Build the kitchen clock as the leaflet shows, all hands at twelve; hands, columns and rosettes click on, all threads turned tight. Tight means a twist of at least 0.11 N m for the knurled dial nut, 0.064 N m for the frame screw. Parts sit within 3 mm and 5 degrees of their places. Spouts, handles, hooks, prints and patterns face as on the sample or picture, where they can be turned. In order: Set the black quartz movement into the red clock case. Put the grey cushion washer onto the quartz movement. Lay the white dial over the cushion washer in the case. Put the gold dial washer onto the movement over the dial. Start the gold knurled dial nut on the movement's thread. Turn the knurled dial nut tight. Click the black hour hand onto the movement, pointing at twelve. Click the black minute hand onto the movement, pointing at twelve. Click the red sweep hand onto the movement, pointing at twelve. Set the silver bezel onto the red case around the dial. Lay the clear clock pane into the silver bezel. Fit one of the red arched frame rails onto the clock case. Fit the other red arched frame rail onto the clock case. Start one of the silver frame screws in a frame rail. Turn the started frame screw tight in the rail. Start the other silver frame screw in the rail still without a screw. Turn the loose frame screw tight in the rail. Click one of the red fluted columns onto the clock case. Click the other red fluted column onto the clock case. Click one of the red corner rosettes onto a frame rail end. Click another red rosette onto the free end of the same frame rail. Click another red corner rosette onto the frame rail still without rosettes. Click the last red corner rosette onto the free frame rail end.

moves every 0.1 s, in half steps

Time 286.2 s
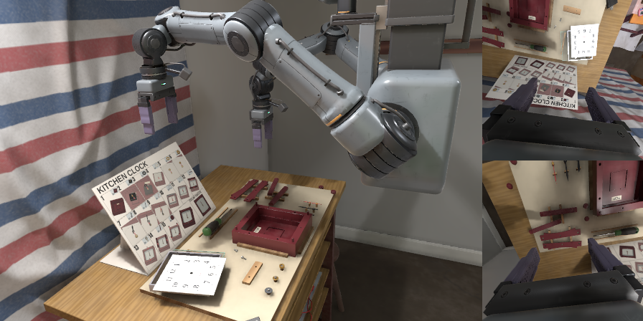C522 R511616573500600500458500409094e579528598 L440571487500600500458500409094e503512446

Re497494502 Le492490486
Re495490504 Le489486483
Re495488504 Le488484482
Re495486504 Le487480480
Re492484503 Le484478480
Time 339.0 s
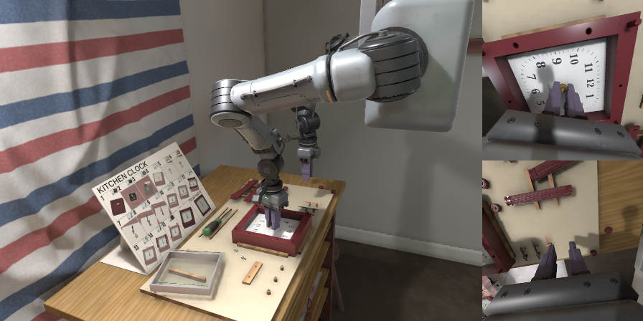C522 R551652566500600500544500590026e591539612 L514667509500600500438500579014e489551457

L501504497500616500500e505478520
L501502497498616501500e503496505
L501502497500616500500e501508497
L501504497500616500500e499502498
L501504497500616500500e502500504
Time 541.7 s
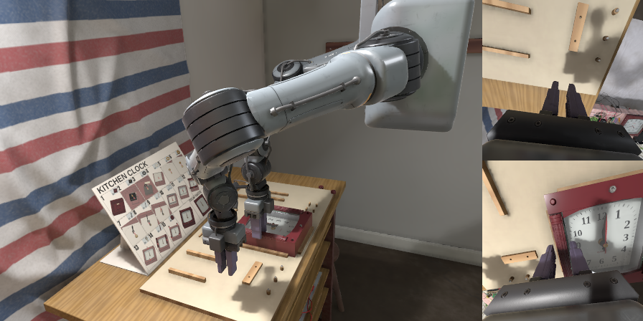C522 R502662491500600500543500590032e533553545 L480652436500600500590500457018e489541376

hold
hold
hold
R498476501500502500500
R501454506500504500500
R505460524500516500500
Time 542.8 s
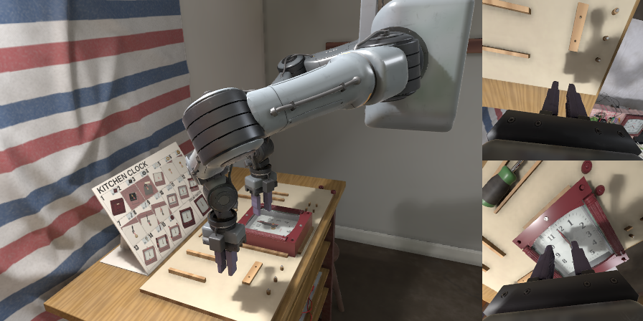C522 R506654514500600500584500553035e541551569 L480652436500600500590500457018e489541376

R525502621500584500500e561500595
R524502614500580500500
R520512596500566500500
R513524571500550500500
R508548541499530498500
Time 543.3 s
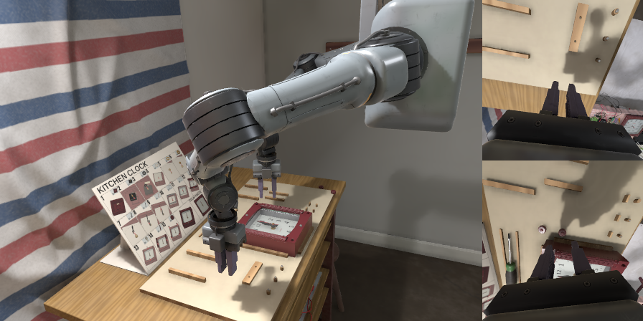C522 R512656542499600500599501488035e557553590 L480652436500600500590500457018e489541376

R504562518502514499500
R503554505
R501536502500500500500
R498518501
hold
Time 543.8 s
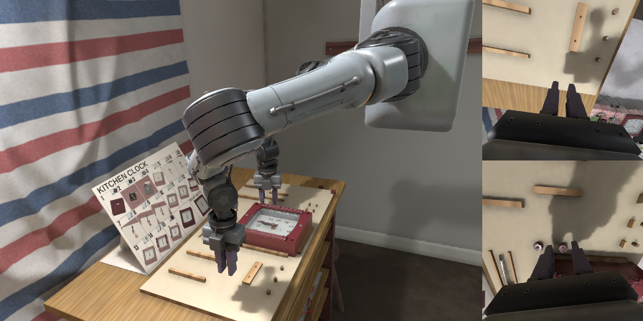C522 R512668545500600500598500482035e558560588 L480652436500600500590500457018e489541376

hold
hold
hold
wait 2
R499510498
R499520498
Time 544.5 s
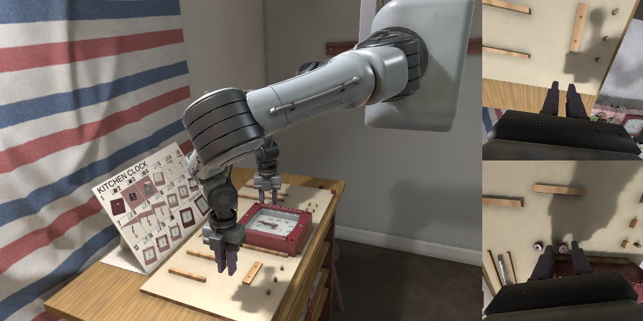C522 R512670544500600500598500482035e558560587 L480652436500600500590500457018e489541376

R501524497
R502520499
R502512499
hold
hold
R498500501500500500465
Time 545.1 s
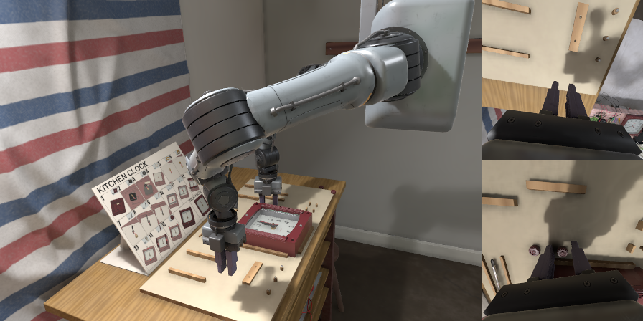C522 R512673544500600500598500482035e558563586 L480652436500600500590500457018e489541376

hold
hold
hold
hold
hold
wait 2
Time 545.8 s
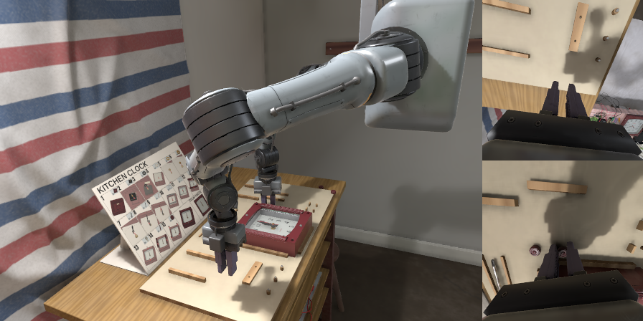C522 R512673544500600500598500482019e558563586 L480652436500600500590500457018e489541376

R500488500
R499470498500498500500e498478510
R497446497500490500500e495464513
R496432495500478500500e493456514
R492438493500460500500
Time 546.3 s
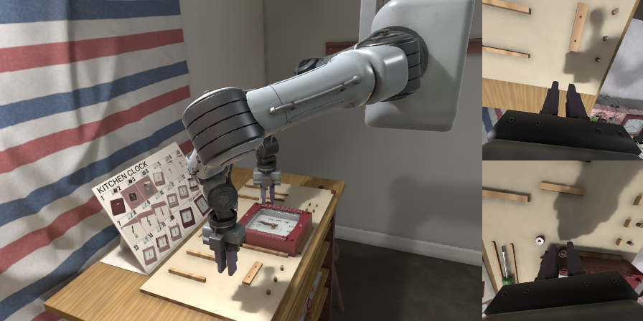C522 R512663544499600500600501491019e557555589 L480652436500600500590500457018e489541376

R486456489499444498500
R484478483499430498500
R481494482500420500500
R478500481501416502500
R479500483500418500500e470476474
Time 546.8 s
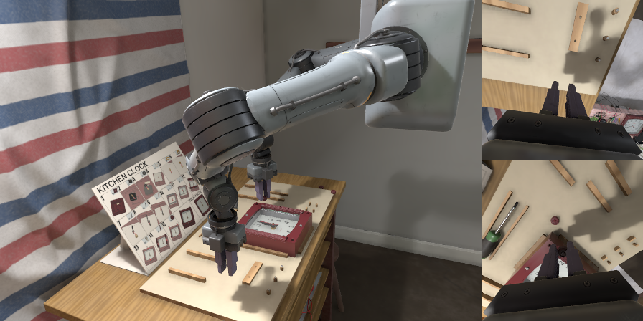C522 R507657539500600500583500556019e551548585 L480652436500600500590500457018e489541376

R482500484500426500500e473476475
R485500487500436500500e479482479
R491500491500454500500
R493498494500474500500
R497500497500488500500
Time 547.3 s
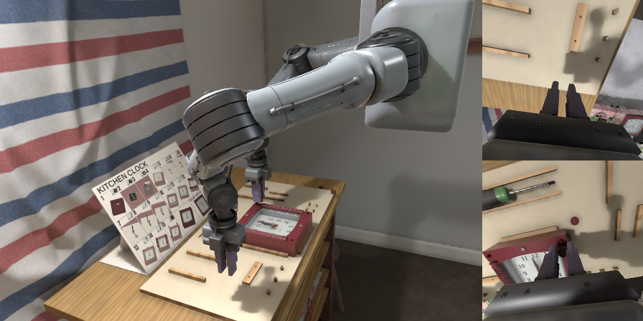C522 R503656536500600500544500590019e545544579 L480652436500600500590500457018e489541376

hold
hold
hold
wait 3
R495502503
R490504507
